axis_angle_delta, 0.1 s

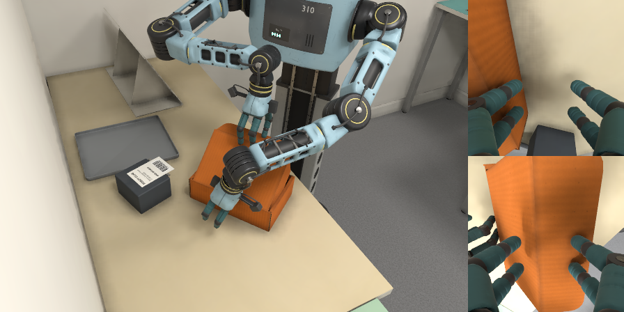R 366 14 190, 14 0 -99, -99 -1 -14, 56, tips 19 -36 131, 19 36 131, -19 36 131, -19 -36 131. L 551 18 63, -8 -31 -95, 100 2 -9, 55, tips 18 36 131, 19 -35 131, -19 -36 131, -19 36 131. Base. Camera 1157 382 858, -67 -36 -65, -50 87 3

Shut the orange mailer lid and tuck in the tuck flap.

right position: -0.2 0.0 -1.4; rotation: 0.03 -1.00 0.00 15.7; gripper: 5.7; thumb: 0.0 0.0 0.0; index: 0.0 0.1 -0.1; middle: 0.0 0.0 -0.1; ring: 0.0 -0.1 0.0
left position: -0.1 0.0 0.0; rotation: -0.53 0.75 0.40 0.1; gripper: 5.7; thumb: 0.0 0.0 0.0; index: 0.0 -0.1 0.0; middle: 0.0 0.0 0.0; ring: 0.0 0.0 0.0
base: 0.0 0.0 0.0
